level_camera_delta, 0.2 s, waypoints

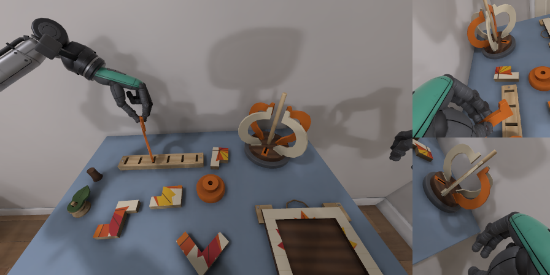R 405 264 194, 6 94 32, -56 -23 79, 19, tips 15 30 124, 24 64 126, 6 64 125, -10 40 66, -21 39 59. L -194 228 342, 11 96 -26, -91 -1 -41, 0, tips 17 -40 123, 24 -54 125, 6 -53 125, -10 -40 61, -21 -39 56. Base. Head 12 28. Camera 410, -4 68 74, 100 5 0

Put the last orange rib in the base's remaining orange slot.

R501500500500500500499t500500500m500500500r500500499l500500500 L563492488502458499500t506454468i493526485m497523484r500500497l500500498 B500500500
